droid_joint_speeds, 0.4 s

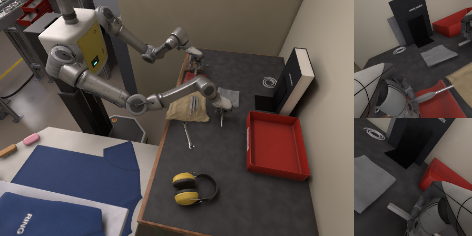R joints 60 17 -31 58 26 -70 33, 863 -134 949, 0 4 -100, 100 3 0, 0, tips 18 40 122, 19 63 123, 7 48 70, -11 45 62. L joints 34 18 -16 113 18 -97 42, 676 169 993, 5 -22 -97, -100 -8 -4, 0, tips 18 -40 122, 19 -62 124, 7 -48 69, -11 -45 62. Torso joints 754. Base. Camera 761 -887 1820, -12 61 -78, 98 19 -1

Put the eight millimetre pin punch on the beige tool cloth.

[-0.04, 0.03, 0.02, 0.17, -0.02, -0.12, 0.04, 1.00, 0.000, 0.000, 0.000, 0.000, 0.000, 0.000, 0.000, 0.000, 0.000, 0.000, 0.000, 0.000, 0.00, 0.00, 0.00, 0.00, 0.00, 0.00, 0.00, 1.00, 0.000, 0.000, 0.000, 0.000, 0.000, 0.000, 0.000, 0.000, 0.000, 0.000, 0.000, 0.000, 0.000, 0.000, 0.000, 0.000]
